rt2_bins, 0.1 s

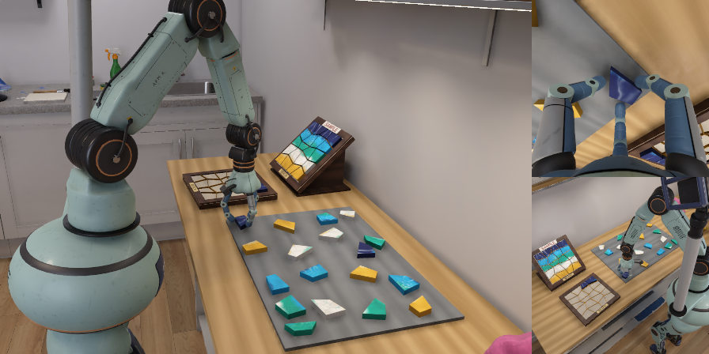R 347 182 32, 0 0 -100, -21 98 0, 49, tips 0 -32 146, 28 16 147, -28 16 147. Base. Camera 49 -1074 654, 26 90 -36, 96 -27 1

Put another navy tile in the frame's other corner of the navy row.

0 128 128 127 128 128 128 186 128 129 128 127 127 128 128 128 128 128 128 128
